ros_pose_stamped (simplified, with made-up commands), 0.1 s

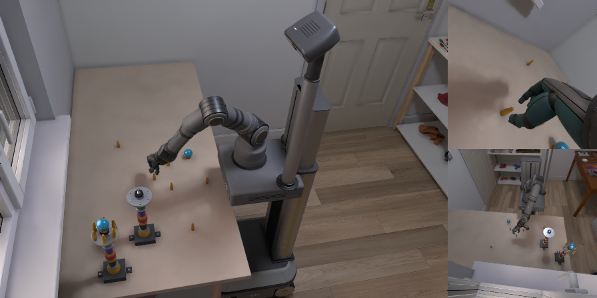R 457 -87 67, 0 0 -100, 46 -89 0, 16, tips 12 19 105, 13 59 105, 5 37 63. Base. Camera 467 1190 1453, -17 -69 -70, -98 19 5
pose: {position: {x: 0.4567, y: -0.0865, z: 0.0674}, orientation: {x: 0.972, y: 0.236, z: -0.002, w: 0.000}}
gripper: {position: 0.0160}
thumb: {thumb_x: 0.0124, thumb_y: 0.0193, thumb_z: 0.1048}
index: {index_x: 0.0127, index_y: 0.0591, index_z: 0.1052}
middle: {middle_x: 0.0052, middle_y: 0.0365, middle_z: 0.0625}
base: {forward: 0.0000, left: 0.0000, turn_left: 0.000}

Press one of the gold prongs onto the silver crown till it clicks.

pose: {position: {x: 0.4573, y: -0.0872, z: 0.0621}, orientation: {x: 0.972, y: 0.236, z: -0.002, w: 0.000}}
gripper: {position: 0.0162}
thumb: {thumb_x: 0.0130, thumb_y: 0.0188, thumb_z: 0.1051}
index: {index_x: 0.0120, index_y: 0.0598, index_z: 0.1053}
middle: {middle_x: 0.0052, middle_y: 0.0366, middle_z: 0.0633}
